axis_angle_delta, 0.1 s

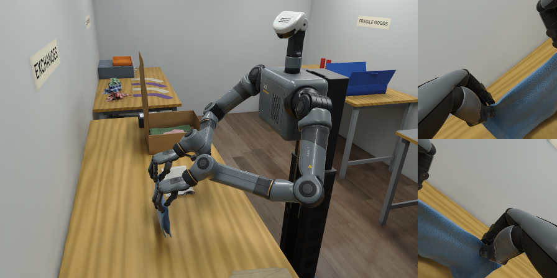R 610 4 169, 31 1 -95, 95 1 31, 0, tips 16 36 124, 24 51 125, 6 54 126, -13 48 121. L 610 191 167, 30 0 -95, -95 2 -30, 1, tips 16 -37 124, 24 -54 125, 6 -55 125, -13 -48 121. Base. Camera 691 1153 860, -23 -88 -41, -97 25 1

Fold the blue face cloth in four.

right position: 1.1 0.0 -0.3; rotation: -0.10 -1.00 0.00 2.0; gripper: 0.0; thumb: 0.6 3.8 -1.9; index: -0.2 -2.3 -1.1; middle: 0.0 -1.3 -0.7; ring: 0.0 0.0 0.0
left position: 1.0 0.1 -0.4; rotation: -0.06 -1.00 0.00 1.9; gripper: 0.0; thumb: 0.5 -3.5 -1.8; index: -0.2 2.2 -1.1; middle: 0.0 1.2 -0.6; ring: 0.0 0.0 0.0
base: 0.0 0.0 0.0
